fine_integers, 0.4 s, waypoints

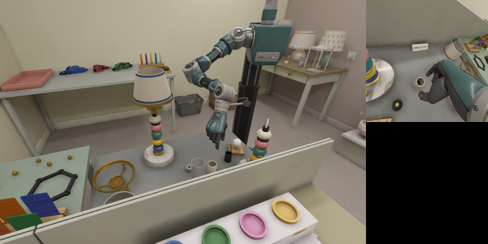R 606 -274 160, -5 12 -99, 90 -42 -9, 31, tips 15 15 124, 15 78 125, 6 44 74, -10 40 65, -22 39 60. Base. Camera 1259 -374 659, -85 -9 -52, -9 100 -1
60584,-27437,16025,-25466,-16224,-356,3080,1527,1500,12409,1527,7801,12535,627,4359,7418,-967,4003,6543,-2164,3919,5979,0,0,0

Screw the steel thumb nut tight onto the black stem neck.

62121,-39864,8826,-25103,-16054,1261,3094,1534,1499,12410,1570,7868,12529,629,4358,7459,-980,4021,6518,-2148,3918,5985,3,-4,-3
